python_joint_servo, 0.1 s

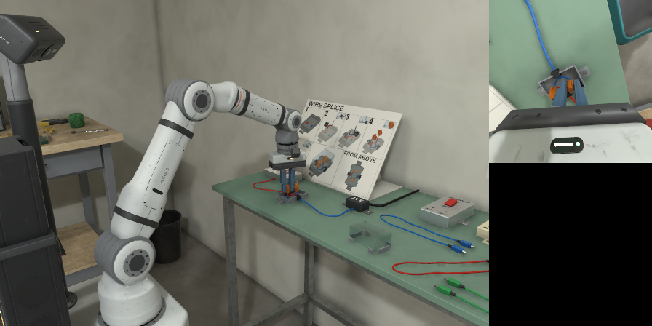R joints -5 27 86 0 67 -63, 631 52 43, 1 0 -100, -93 37 0, 14. Torso joints 288. Base. Camera -229 -873 534, 57 76 -31, 80 -61 -3
arm.servo_j([-0.090, 0.475, 1.498, 0.003, 1.163, -1.101])
arm.gripper.move(0.014)
torso.move(0.288)
base.move(0.000, 0.000, 0.000)

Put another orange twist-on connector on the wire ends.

arm.servo_j([-0.092, 0.477, 1.495, 0.000, 1.163, -0.643])
arm.gripper.move(0.011)
